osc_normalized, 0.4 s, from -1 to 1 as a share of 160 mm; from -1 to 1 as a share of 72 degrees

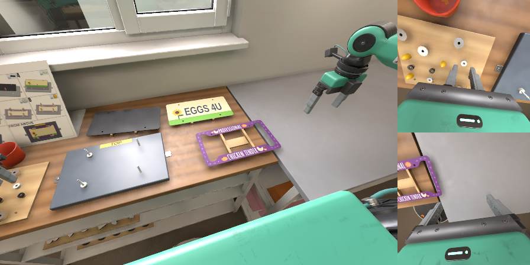R 428 -550 175, 0 0 -100, 0 -100 0, 110. L 505 492 58, 1 -1 -100, 1 -100 1, 29. Base. Head -16 48. Camera 128 -21 526, 64 -19 -75, -28 -96 0

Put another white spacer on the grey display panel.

[0.002, -0.001, -0.001, 0.000, 0.000, 0.000, -1.00, 0.002, 0.002, -0.042, 0.000, 0.000, 0.000, 0.47, 0.000, 0.000, 0.000, 0.000, 0.000]
